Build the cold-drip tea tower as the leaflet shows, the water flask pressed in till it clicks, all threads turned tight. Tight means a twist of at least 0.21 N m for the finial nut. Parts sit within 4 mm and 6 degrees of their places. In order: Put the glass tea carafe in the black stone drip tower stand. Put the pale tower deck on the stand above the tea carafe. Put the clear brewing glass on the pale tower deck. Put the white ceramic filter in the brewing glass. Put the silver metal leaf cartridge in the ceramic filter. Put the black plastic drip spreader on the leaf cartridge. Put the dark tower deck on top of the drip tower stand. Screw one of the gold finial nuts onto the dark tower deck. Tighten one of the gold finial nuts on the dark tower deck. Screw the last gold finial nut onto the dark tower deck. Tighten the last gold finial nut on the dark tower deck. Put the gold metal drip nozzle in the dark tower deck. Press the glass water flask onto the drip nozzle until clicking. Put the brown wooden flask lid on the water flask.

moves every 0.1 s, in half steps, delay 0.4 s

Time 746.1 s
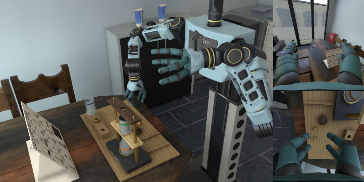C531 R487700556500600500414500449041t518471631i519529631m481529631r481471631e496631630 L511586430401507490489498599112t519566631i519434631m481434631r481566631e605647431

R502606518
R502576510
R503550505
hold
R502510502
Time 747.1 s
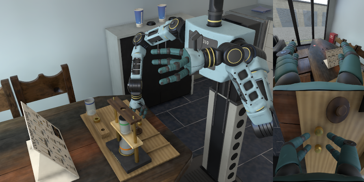C531 R488733566500600500414500449042t518471631i519529631m481529631r481471631e501640631 L511586430401507489489498599112t519566631i519434631m481434631r481566631e605647431

hold
hold
R502500500
R502500498
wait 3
R502506502
R502516502
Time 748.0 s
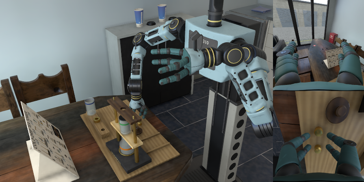C531 R488734566500600500414500449042t518471631i519529631m481529631r481471631e501640631 L511586430401507489489498599112t519566631i519434631m481434631r481566631e605647431

R500528502
R500536500
R500532500
R502524500
R502512502
hold
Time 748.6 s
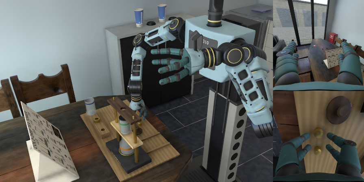C531 R488736566500600500414500449042t518471631i519529631m481529631r481471631e501641630 L511586430401507489489498599112t519566631i519434631m481434631r481566631e605647431

hold
Rt500505500i500495500m500495500r500506500
Rt500511500i500489500m500489500r500512500
Rt500511500i500489500m500489500r500512500
Rr500507500
Rt500502499i500496499m500496499r500504498
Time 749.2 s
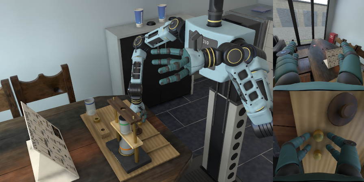C531 R488740566500600500414500449042t518471631i519529631m481529631r481471631e501643628 L511586430401507489489498599112t519566631i519434631m481434631r481566631e605647431

Rt500506498i500488496m500491497r500510496
Rt500511495i500481492m500485493r500516492
Rr500514494
Rt500514496i500481493m500489496r500511496
Rt500513496i500481493r500506498
